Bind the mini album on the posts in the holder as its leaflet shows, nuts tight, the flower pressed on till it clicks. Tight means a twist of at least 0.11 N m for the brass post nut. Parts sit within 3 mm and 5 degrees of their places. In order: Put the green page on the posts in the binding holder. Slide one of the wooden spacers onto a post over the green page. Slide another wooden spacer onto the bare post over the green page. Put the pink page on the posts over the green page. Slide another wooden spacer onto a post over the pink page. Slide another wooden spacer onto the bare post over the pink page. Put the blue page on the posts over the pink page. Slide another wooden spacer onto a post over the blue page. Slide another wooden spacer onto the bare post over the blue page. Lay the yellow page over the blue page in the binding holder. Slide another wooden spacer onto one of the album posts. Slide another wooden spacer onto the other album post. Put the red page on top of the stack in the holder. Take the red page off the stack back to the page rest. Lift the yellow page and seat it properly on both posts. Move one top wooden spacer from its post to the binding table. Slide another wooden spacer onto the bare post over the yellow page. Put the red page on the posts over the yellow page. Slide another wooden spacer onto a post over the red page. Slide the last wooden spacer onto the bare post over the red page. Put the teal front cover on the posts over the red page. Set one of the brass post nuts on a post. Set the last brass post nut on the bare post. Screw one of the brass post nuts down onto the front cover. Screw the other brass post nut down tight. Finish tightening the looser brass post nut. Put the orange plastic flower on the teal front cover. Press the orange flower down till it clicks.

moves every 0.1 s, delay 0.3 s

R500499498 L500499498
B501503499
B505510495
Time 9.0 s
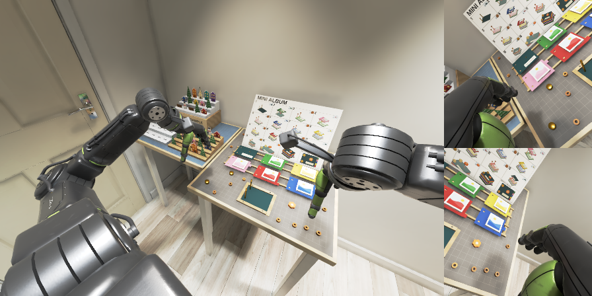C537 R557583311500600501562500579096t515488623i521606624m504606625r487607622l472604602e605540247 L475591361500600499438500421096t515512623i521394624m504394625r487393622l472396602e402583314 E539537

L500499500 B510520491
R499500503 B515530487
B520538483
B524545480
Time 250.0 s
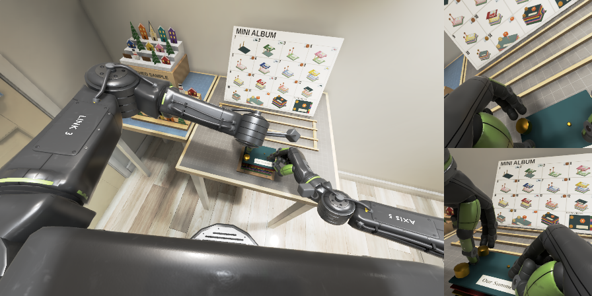C557 R539623318438565544523462590000t521544580i518546623m506544574r490540566l478539560e628580243 L522622331501600500498500400034t515480625i524431625m507431625r490459565l478461559e446558318 E505557

Ri501491496 L498498498500483501500
Ri502489495 L498499499500496500500
hold
hold
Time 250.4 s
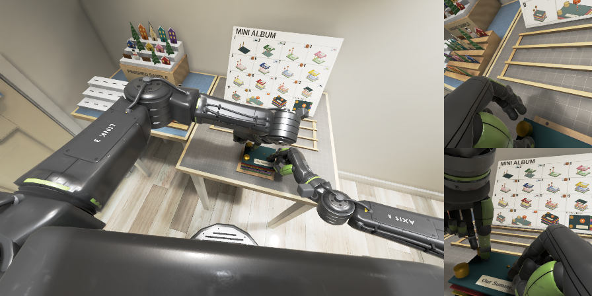C557 R539623318438565544523462590000t521544580i518546624m506544574r490540566l478539560e627580243 L521622331501600501557500418031t515476625i524431625m507431625r490460566l478461559e460563316 E505557

Ri501494497 L501497499t500497499i500501500m500501500
L503496498500500501500t500492498i500503499m499503499r500500498l500500498
Lt500489498i499505499m499505499r500500497l501500497
Ri500496498 Lt500490498r500500497
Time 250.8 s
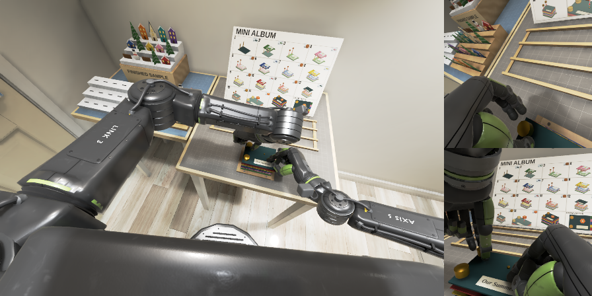C557 R539623318438565544523462590000t521544580i519540621m506544574r490540566l478539560e627580243 L521621331501600500563500423030t515476625i524431625m507431625r490460566l478461559e461564316 E505557

Ri500497498 Li500503499m500503499r500500497l501499497
Lt501492498i500503500m500502500r500500497
Ri500495498 Lt501492498m500502500r500500497l500500498
Ri500497499 Li500502500r500500497l500500498
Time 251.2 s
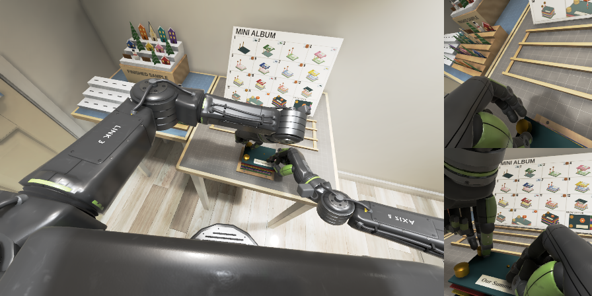C557 R539623318438565543523462590000t521544580i519539621m506544574r490540566l478539560e627580243 L522621331500600500563500423020t515470623i523435624m506435624r490460563l479461557e462564316 E505557

Lt501491498i500502500m500502500l500500498
Ri498499499 L498499501500503500500r500499498l500499498
Ri496497498 L498499501500523500500t500491498i500503500m500502500r500499498l500499498
Ri496499499 L498499502500544500500t500490498i500504499m500502499e468484508
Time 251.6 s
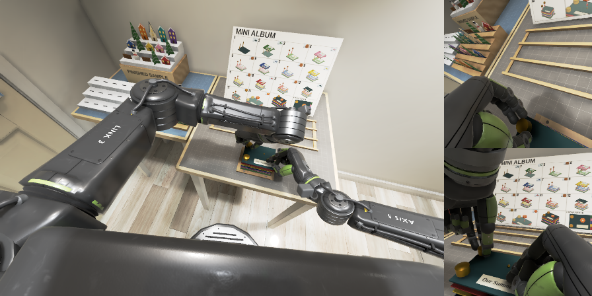C557 R539623318438565543523463590000t521543580i520540622m506544574r490540566l478539560e627580243 L522621331500600500563500423016t516469623i523438624m506438624r490460559l479460554e462564316 E505557

Ri500497498 L498499502500553499500r499499499l500499499
L498499502500555499500e453483505
Ri498499499 L498498502501555500500i499502499m500501500r500498499
Ri498501500 L498498502501555500500
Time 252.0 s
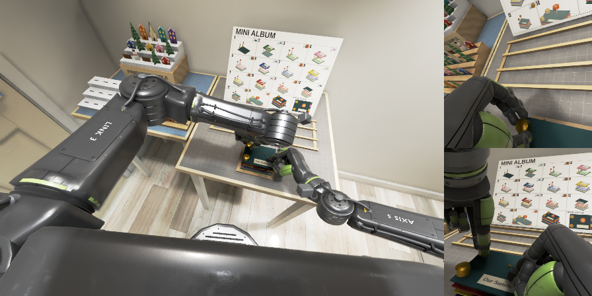C557 R539623318438565543523462590000t521543581i518542622m506544574r490540566l478539560e627580243 L522621331500600500534500406015t516469624i524439625m506439624r490459557l478459552e455560318 E505557

Ri498500500 L499499502500553499500r500499499e461488497
L499499502500551499500e473478496
L499498502500543499500t500490497
L500498502500533499500i500504499
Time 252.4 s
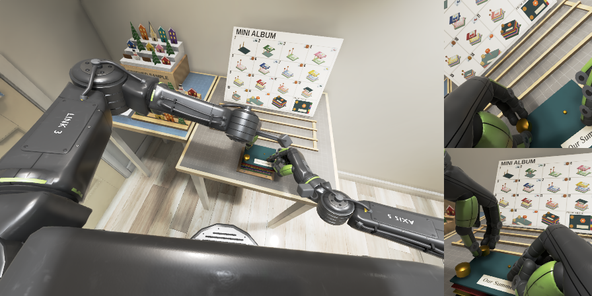C557 R539623318438565543523462590000t521544580i518542622m506544574r490540566l478539560e628580243 L522621331499600500453499411015t516468624i523438624m506440624r490457556l478458551e436555318 E505557

L500499502500529499500t500490497i500505499m500502500
L500498502501528499500
L500498502501527499500i499505499
L500499502500528499500t499490497e496529500
